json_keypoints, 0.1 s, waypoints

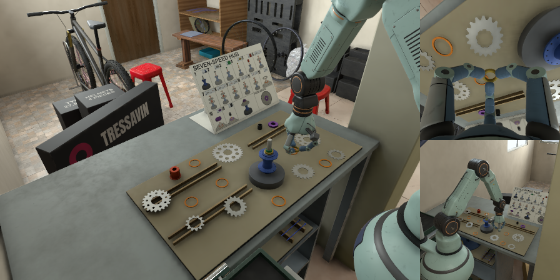R 417 -124 890, 1 0 -100, 83 55 1, 22, tips 0 -19 132, 16 10 132, -17 9 132. Base. Camera -4 570 1490, 65 -50 -58, -63 -77 -4
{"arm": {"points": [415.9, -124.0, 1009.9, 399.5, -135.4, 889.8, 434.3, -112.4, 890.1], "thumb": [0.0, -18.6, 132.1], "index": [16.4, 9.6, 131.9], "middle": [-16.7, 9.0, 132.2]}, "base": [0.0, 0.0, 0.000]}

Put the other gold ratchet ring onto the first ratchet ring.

{"arm": {"points": [419.9, -109.5, 1060.8, 409.2, -116.6, 940.7, 431.6, -101.8, 940.9], "thumb": [0.0, -12.1, 128.1], "index": [7.4, 3.6, 126.0], "middle": [-6.7, 4.1, 125.2]}, "base": [0.4, 0.3, -0.001]}
